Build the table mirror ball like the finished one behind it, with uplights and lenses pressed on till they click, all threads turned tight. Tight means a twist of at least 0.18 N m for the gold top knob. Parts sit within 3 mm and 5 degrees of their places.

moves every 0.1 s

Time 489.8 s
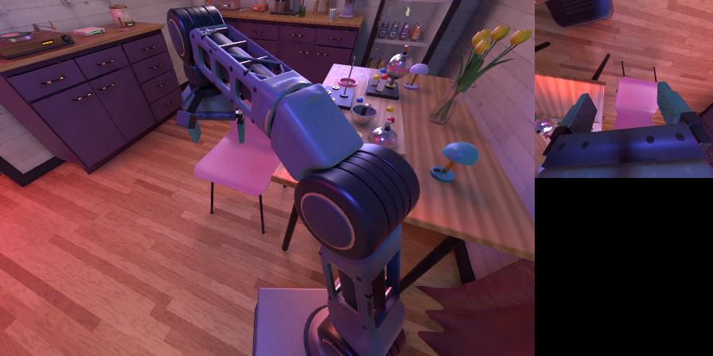C546 R472569349500600500400500503094e523543284

hold
B500500502
B502500507
B504500514
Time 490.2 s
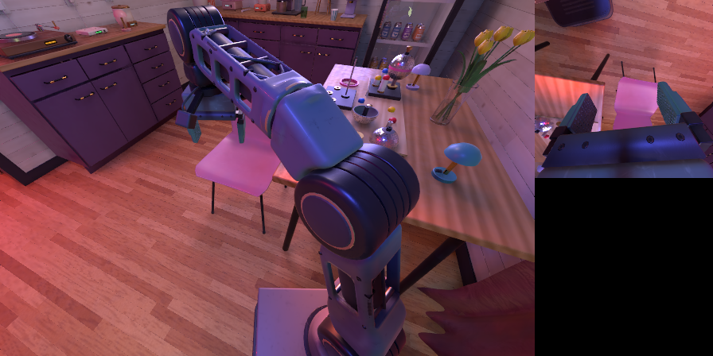C546 R472569349500600500400500503094e523543284

B506500522
B507500529
B509500535
R499500499 B511500541
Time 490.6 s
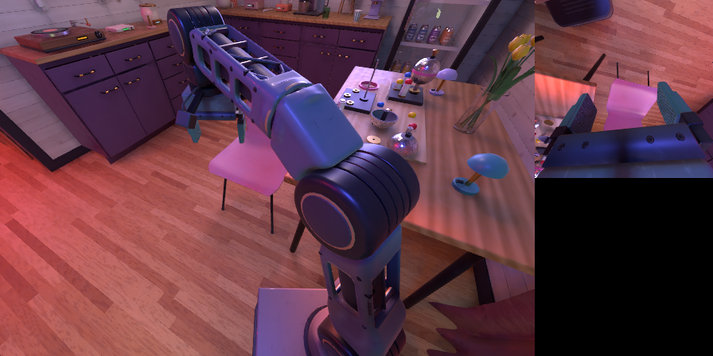C546 R472569349500600500400500503094e523543284

B512501547
B513501552
B515501557
B517501561
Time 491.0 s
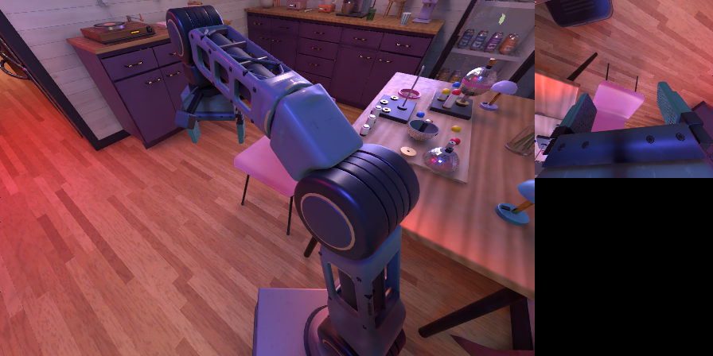C546 R472569349500600500400500503094e524543284

B518501566
B518501570
B519501574
B520502577
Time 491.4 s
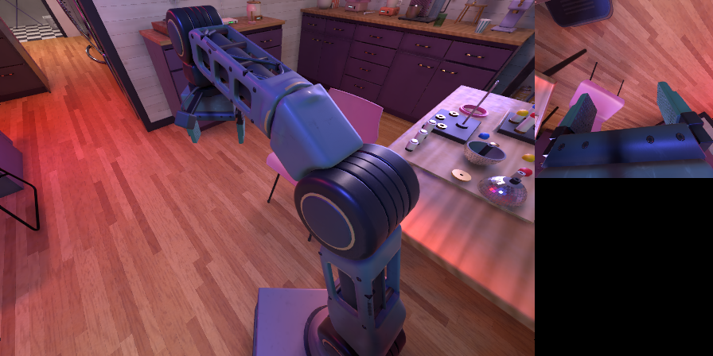C546 R472569349500600500400500503094e524543284

B521502579
B521502580
R500500500 B521502580
B521502581
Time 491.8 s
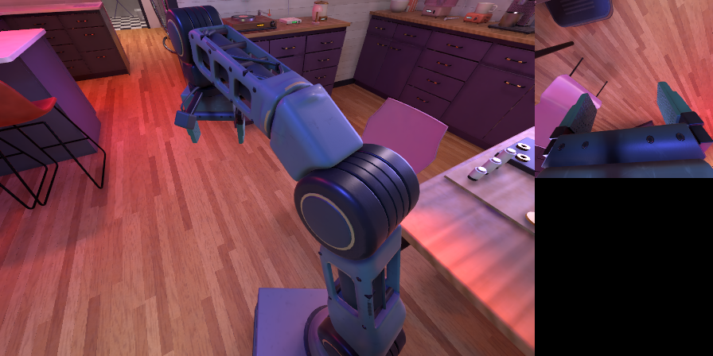C546 R472569349500600500400500503094e524543284

B522502582
B522502581
B521502580
B520502578
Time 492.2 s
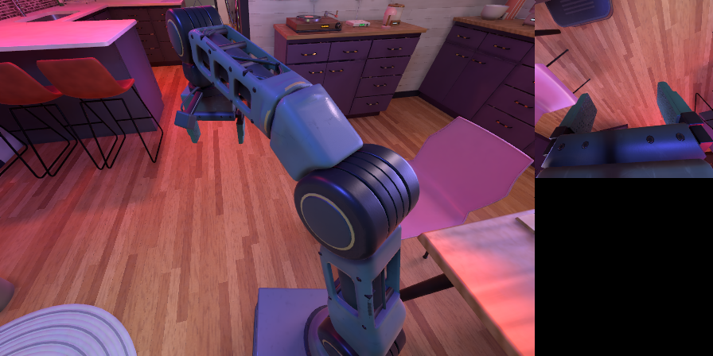C546 R472569349500600500400500503094e524543284

B520502576
B519502572
B518502568
B518502565
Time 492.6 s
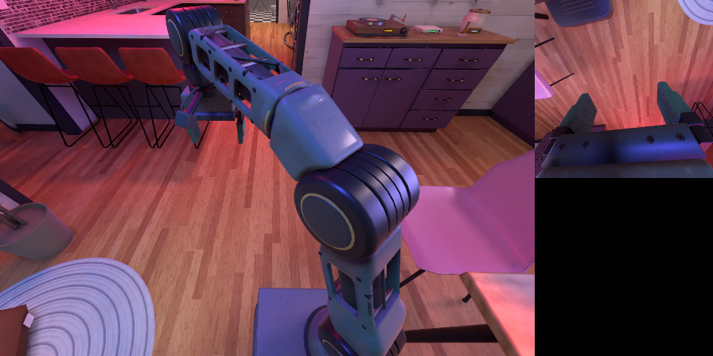C546 R472569349500600500400500503094e524543284

B517502561
B515501556
B513501551
B512501546
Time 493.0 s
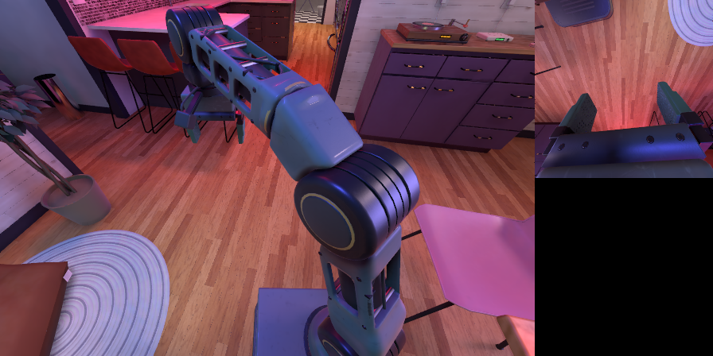C546 R472569349500600500400500503094e523543284

B510501541
B508501534
B507501528
R501500501 B506501522
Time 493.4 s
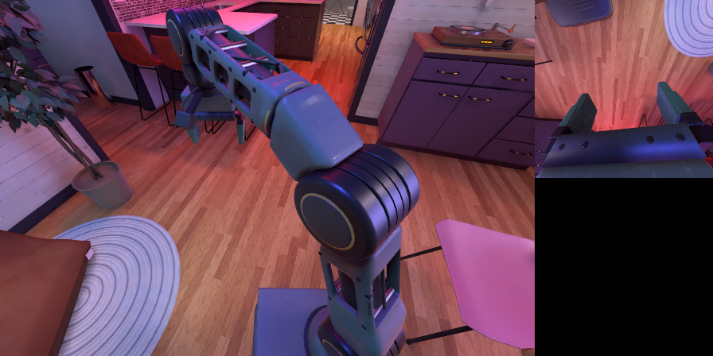C546 R472569349500600500400500503094e523543284

B504501515
B501501508
B501501503
B503501500
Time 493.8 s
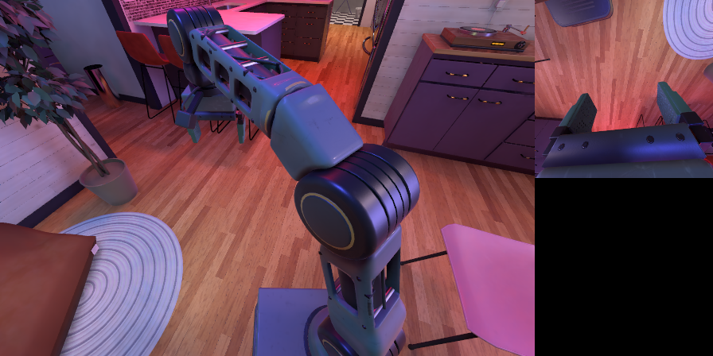C546 R472569349500600500400500503094e523543284

B506501496
B509501492
B513501489
B517501485
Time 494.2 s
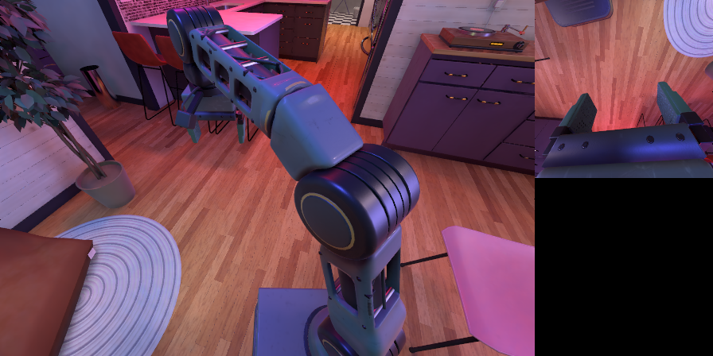C546 R472569349500600500400500503094e523543283

B520500481
B523500478
R501500501 B526500476
B529500473
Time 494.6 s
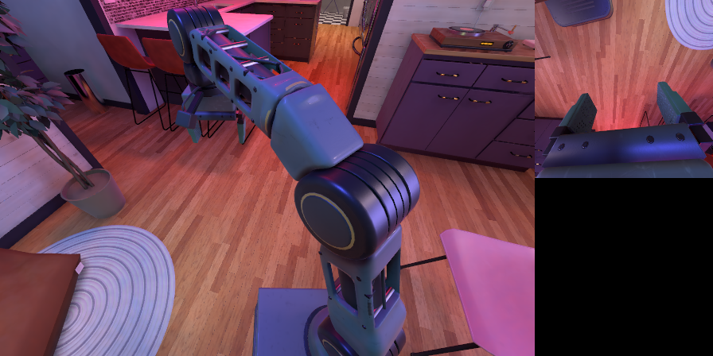C546 R472569349500600500400500503094e523543283

B532499469
B536499467
B539498466
B541498465
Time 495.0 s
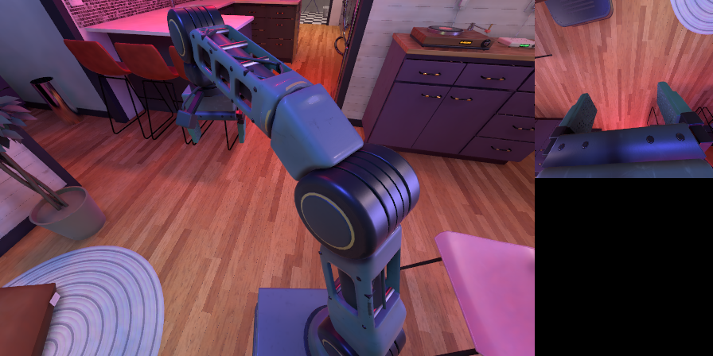C546 R472569349500600500400500503094e522543282

B544498464
B546497464
B549497462
B552497463
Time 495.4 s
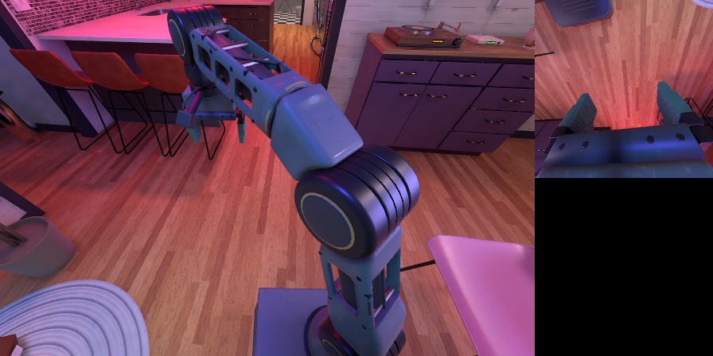C546 R472569349500600500400500503094e522543281

B554497463
B556496461
B559496461
B561496463
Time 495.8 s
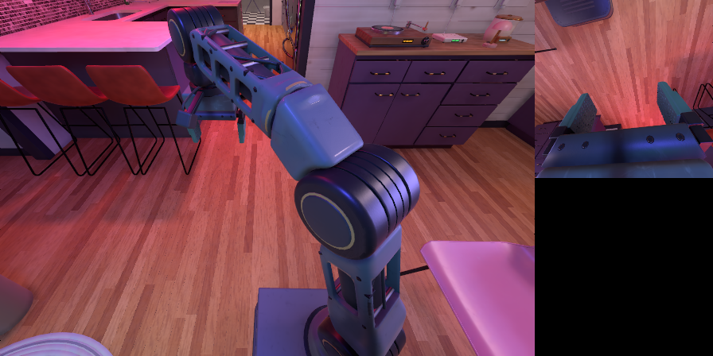C546 R472569349500600500400500503094e522543280

B562496463
B564496461
B566496460
B567496460
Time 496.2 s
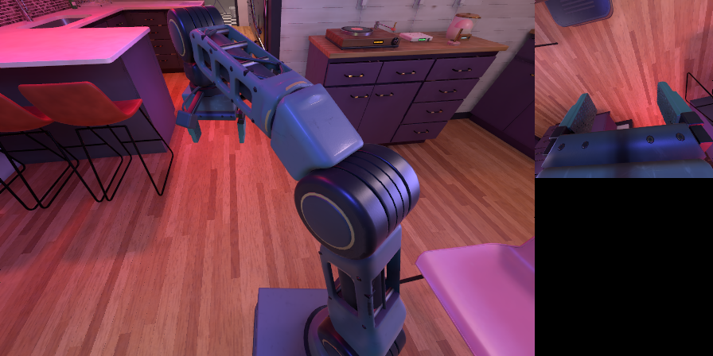C546 R472569349500600500400500503094e522543280

B568496459
B570496458
B571496457
B572496456
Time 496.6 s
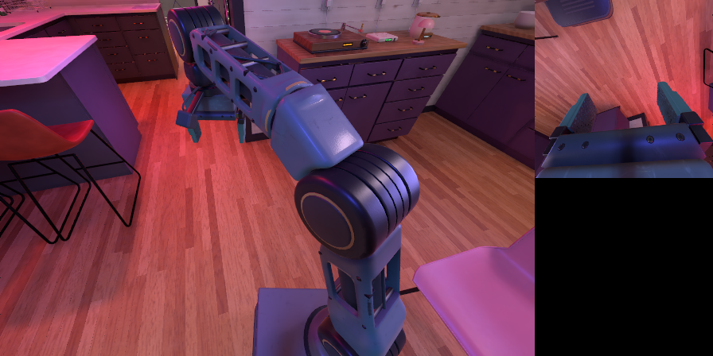C546 R472569349500600500400500503094e522543280

B572496456
B573496456
B574496456
B574497455
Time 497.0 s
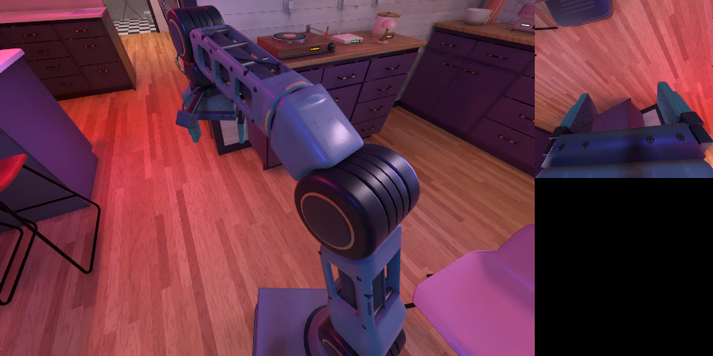C546 R472569349500600500400500503094e522543280

B574497455
B574497455
B574497455
B574497455
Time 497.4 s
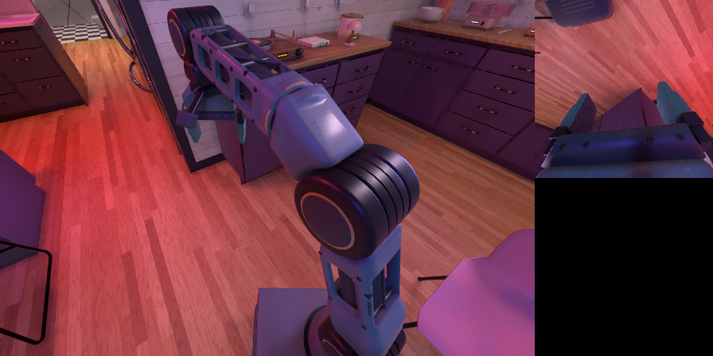C546 R472569349500600500400500503094e522543280

B574497454
B574497454
B573497455
B571497455
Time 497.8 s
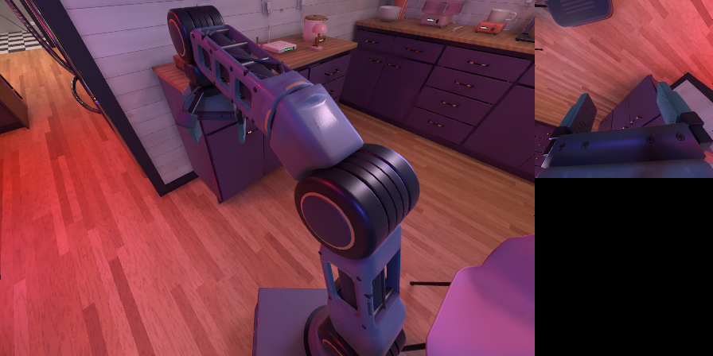C546 R472569349500600500400500503094e522543280

B570497456
B570497456
B569497457
B567497458
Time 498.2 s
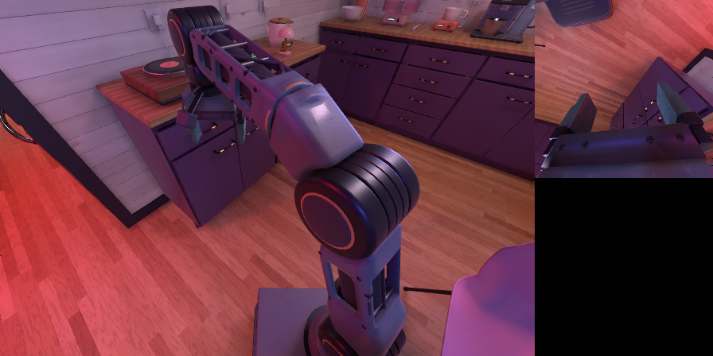C546 R472569349500600500400500503094e522543280

B566498460
B564498461
B562498461
B560498461
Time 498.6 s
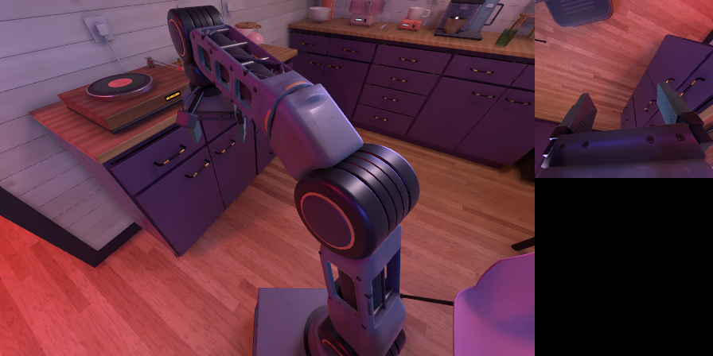C546 R472569349500600500400500503094e522543281

B559498463
B557498464
B554498465
B551498467
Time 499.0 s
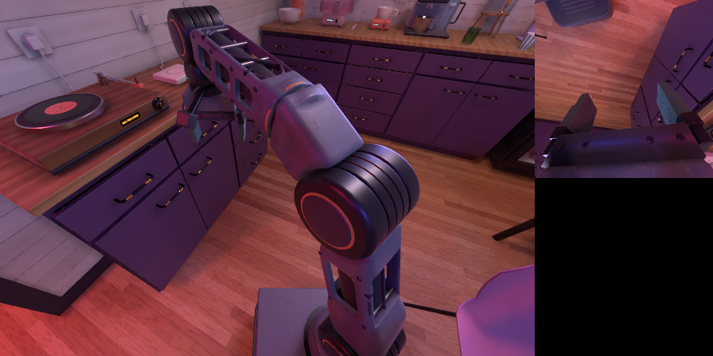C546 R472569349500600500400500503094e522543281

B549498469
B547499472
B544499474
B541499474
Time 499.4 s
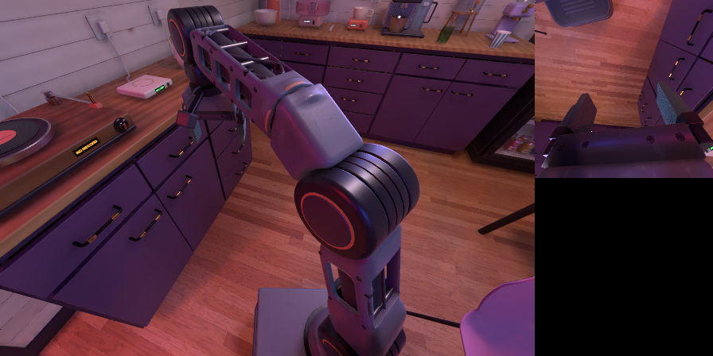C546 R472569349500600500400500503094e522543282

B539499475
B536499478
B533499480
B529499482
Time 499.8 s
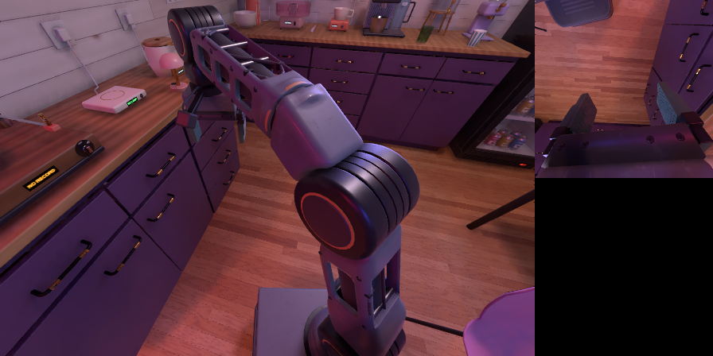C546 R472569349500600500400500503094e523543282

B526500485
B524500487
B521500487
R500500500 B517500488
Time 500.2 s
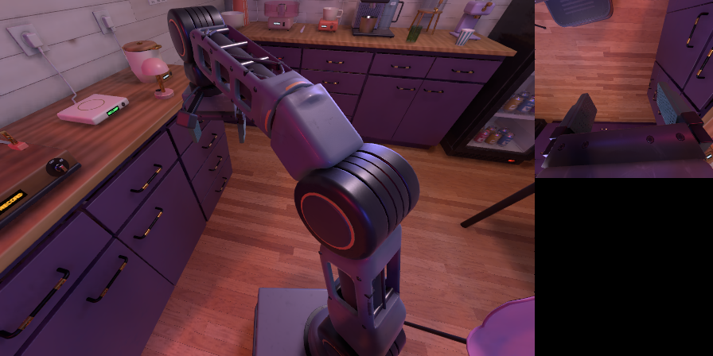C546 R472569349500600500400500503094e523543283

B513500491
B510500492
B507500494
B504500496
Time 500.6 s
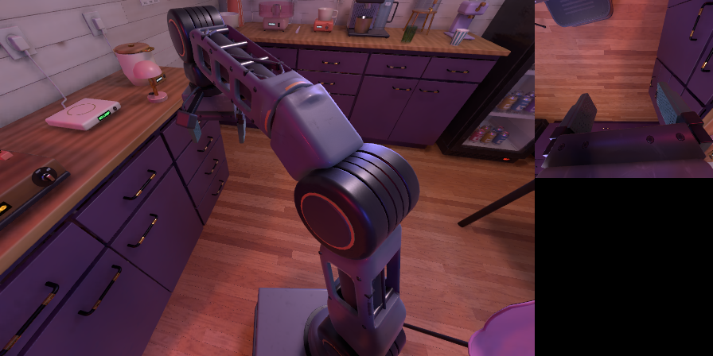C546 R472569349500600500400500503094e523543284

hold
hold
B500500500
R500498500
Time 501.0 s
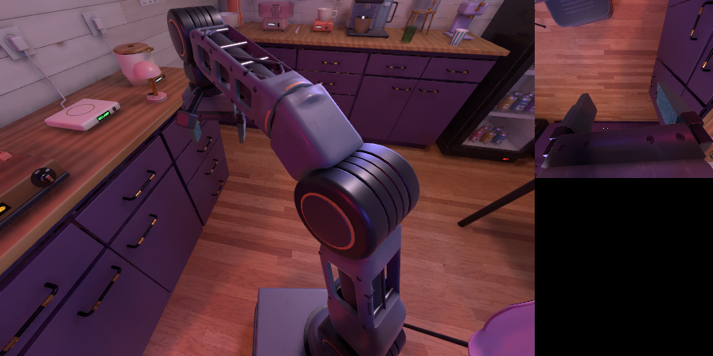C546 R472569349500600500400500503094e523543284

R500493500e500493500
R500488500e500487500
R500484500e500482500
R500481500e500480500
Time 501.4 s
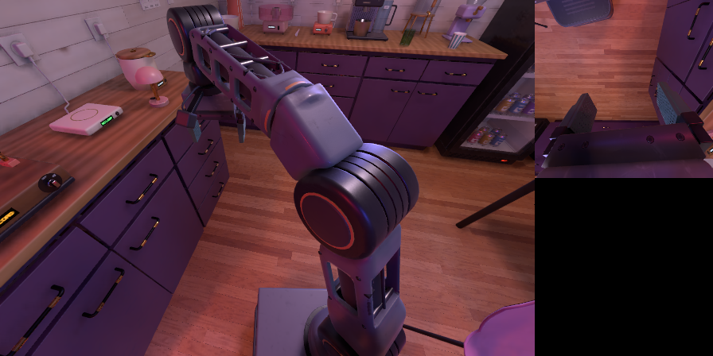C546 R472569349500600500400500503094e523544284

R500476500e499480501
R500474500e499481502
R500477500e499481501
R500480500e500480500
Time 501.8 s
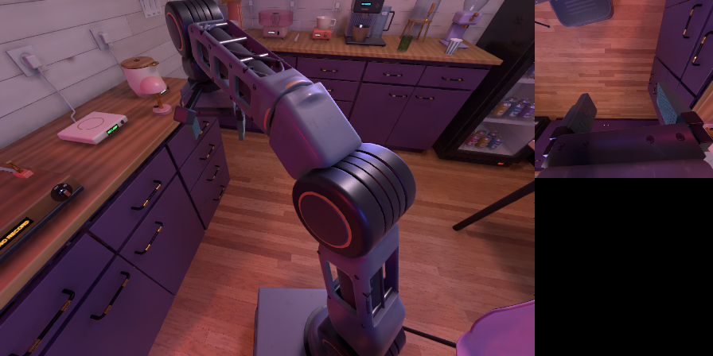C546 R472567349500600500400500503094e522544285

R500480500e500479500
R500480500e500479500
R501480500e500480500
R501480500e500480500
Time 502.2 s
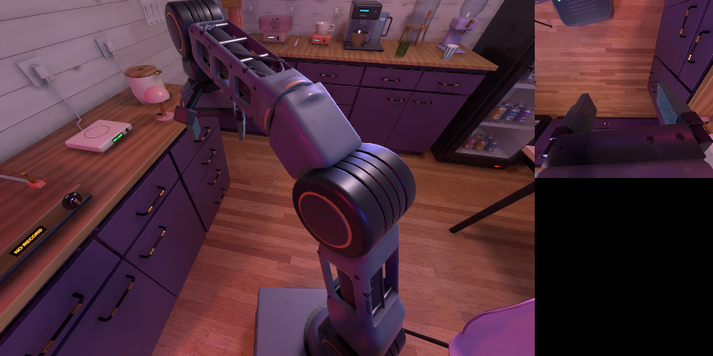C546 R472567349500600500400500503094e522544285

R500481500e500480500
R500481500e500480500
R500481500e500480500
R500480500e500480500
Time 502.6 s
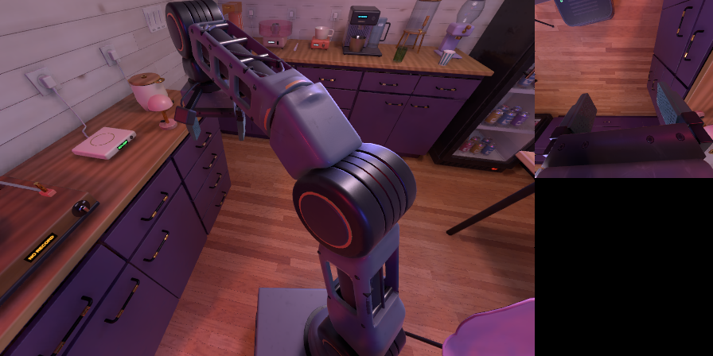C546 R472567349500600500400500503094e522544285

R500480500e500480500
R500480500e500480500
R500480500e500480500
R500481500e500480500
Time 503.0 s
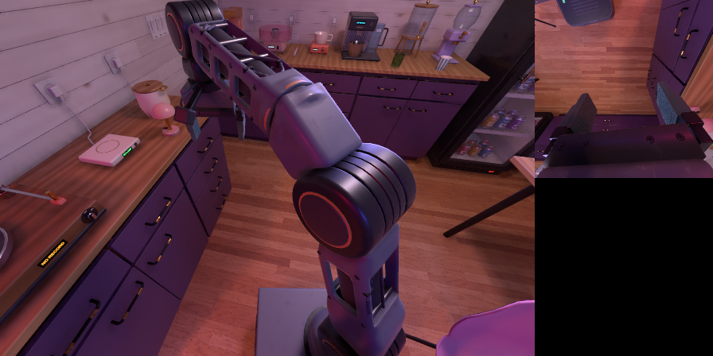C546 R472567349500600500400500503094e522544285

R500481500e500480500
R500480500e500480500
R501480500e500480500
R500481500e500480500
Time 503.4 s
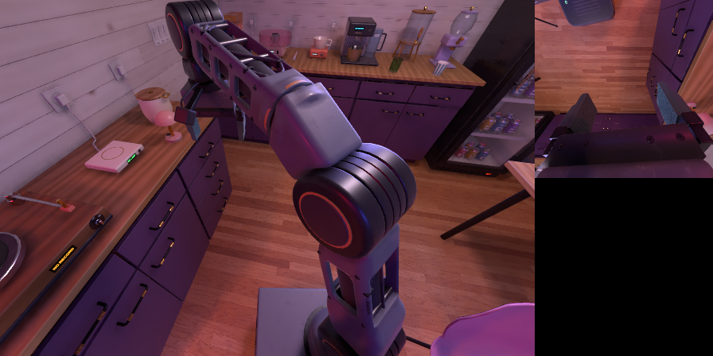C546 R472567349500600500400500503094e522544285

R500483500e501480499
R500487500e501480498
R500491500e501486499
hold
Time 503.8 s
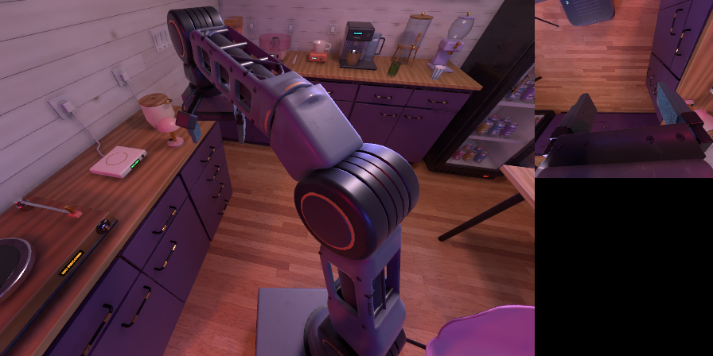C546 R472569349500600500400500503094e523543284

hold
hold
hold
hold
B502500499
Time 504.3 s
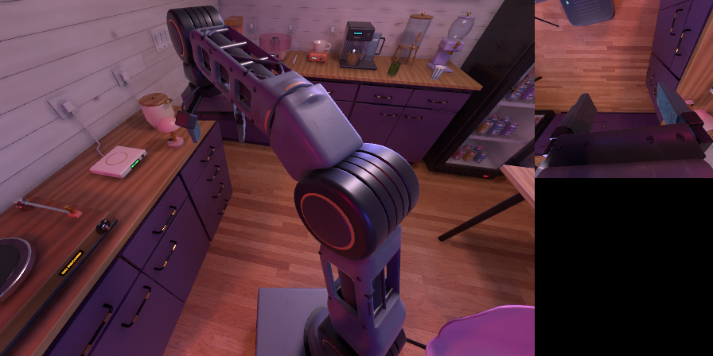C546 R472569349500600500400500503094e523543284

B507500496
R501500501 B513500491
B521500486
B528500482
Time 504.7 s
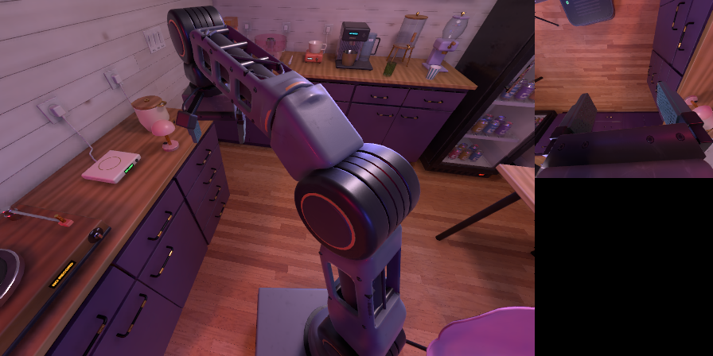C546 R472569349500600500400500503094e523543285

B535499479
B541499475
B546499472
B551499469
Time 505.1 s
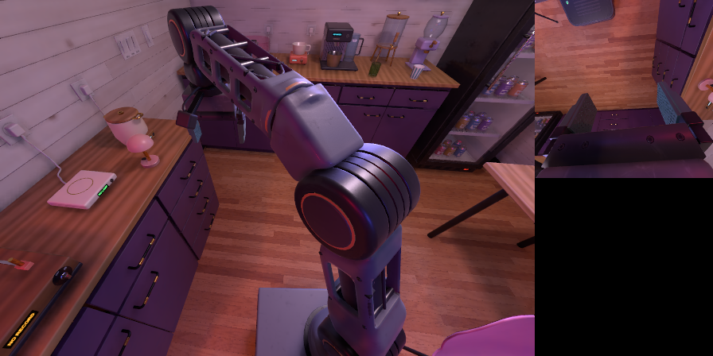C546 R472569349500600500400500503094e523543284

B556498465
R501500502 B561498462
B564498460
B566497458
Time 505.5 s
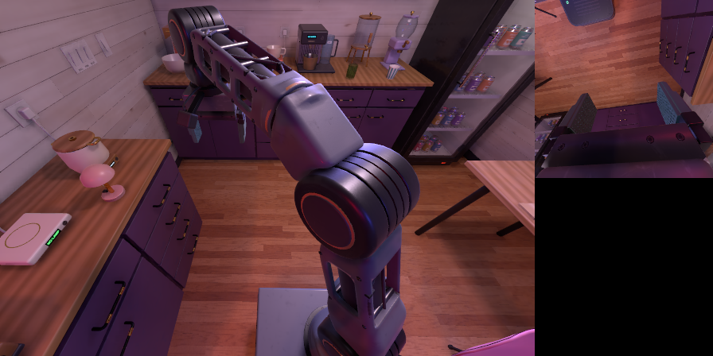C546 R472569349500600500400500503094e523543284

B568497456
B570497458
B571497458
B570497456
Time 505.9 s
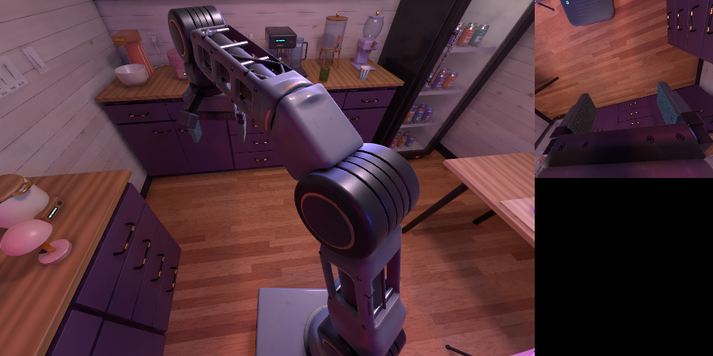C546 R472569349500600500400500503094e523543284

B569497457
B567497459
B565497460
B562498462
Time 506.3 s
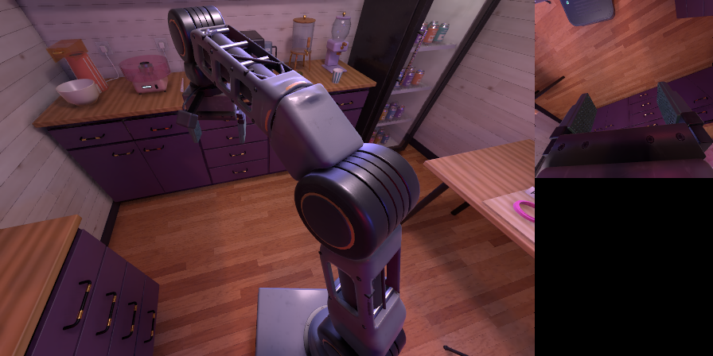C546 R472569349500600500400500503094e523543284

B558498465
B553498467
B549498469
B543499474
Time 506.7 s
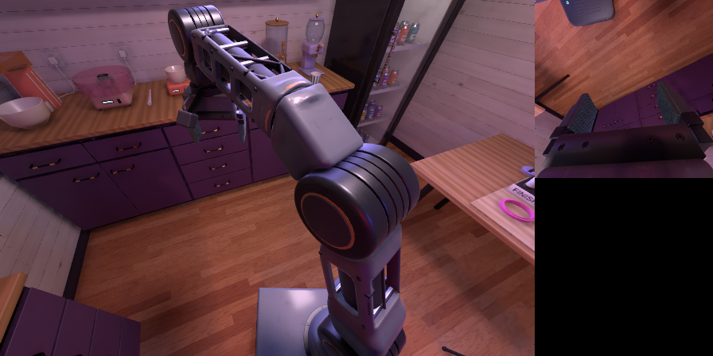C546 R472569349500600500400500503094e523543284

B537499478
B531499481
B524499485
R499500499 B517499491
